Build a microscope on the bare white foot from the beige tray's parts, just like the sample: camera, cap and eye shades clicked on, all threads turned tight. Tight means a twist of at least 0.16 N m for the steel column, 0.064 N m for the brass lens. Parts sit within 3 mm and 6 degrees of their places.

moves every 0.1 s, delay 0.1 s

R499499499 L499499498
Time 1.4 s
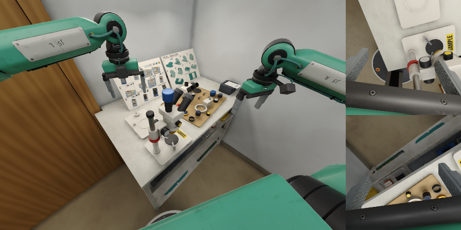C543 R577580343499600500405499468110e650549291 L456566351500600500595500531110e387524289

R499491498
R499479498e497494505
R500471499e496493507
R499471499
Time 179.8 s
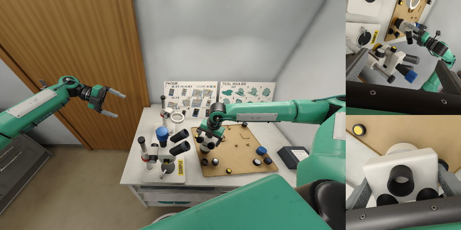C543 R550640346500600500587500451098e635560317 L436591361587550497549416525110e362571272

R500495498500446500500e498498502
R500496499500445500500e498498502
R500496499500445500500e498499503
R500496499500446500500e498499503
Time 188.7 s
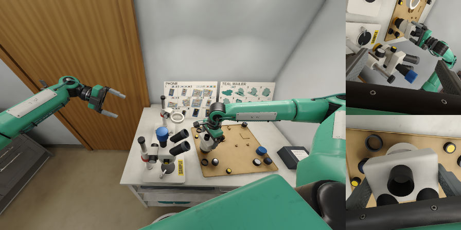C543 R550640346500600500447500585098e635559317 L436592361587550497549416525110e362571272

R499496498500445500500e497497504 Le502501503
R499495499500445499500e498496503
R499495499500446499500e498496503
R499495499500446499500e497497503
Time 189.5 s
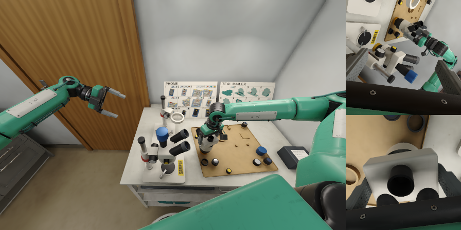C543 R550641346500600500413500450098e634558318 L436591361587550497549416525110e362571272

R499496499500469500500
R499497499500484500500
R499499498500494500500
hold
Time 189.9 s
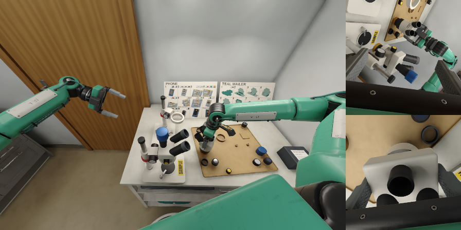C543 R550641346500600500446501416098e634558318 L436592361587550497549417525110e362571272

hold
hold
R500499499
R500502499500502500500
R500502498501511500500e496499503
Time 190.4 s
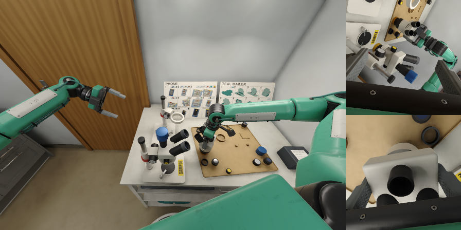C543 R550642346500600500447500415098e634558318 L436592361587550497549416525110e362571272

R500502498501523500500
R500502499500537500500
R501502499500548501500
R501502499501552501500e498503501
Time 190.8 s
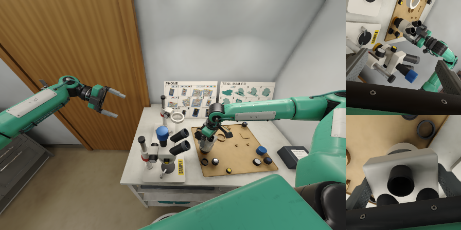C543 R550641347501600500423501437098e634557319 L436591361587550497549416525110e362571273

R501502499501554500500
R500502499501554500500
R501502499501554500500e498504501
R501502499501554500500
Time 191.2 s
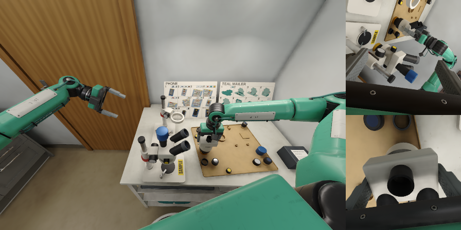C543 R550641347500600500400501510098e634559319 L436591361587550497549416525110e362571273

R501502499501554500500e499502502
R501502498501555500500
R501502498501554500500
R501502498501554500500e499501502
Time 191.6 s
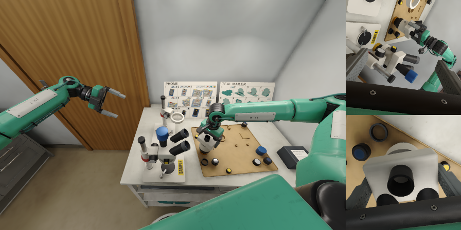C543 R550642347500600499438501578098e634560318 L436591361587550497549416525110e362571273

R501502499501555500500
R501502499501554500500
R501501498501554500500
R501501498501555499500e498503502
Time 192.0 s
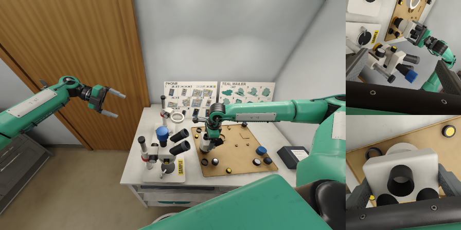C543 R550641347499600499512501599098e635560318 L436591361587550497549416525110e362571273

R500501498500555499500
R500501498500554499500
R501501498501554500500e497502502
R501501498501554500500
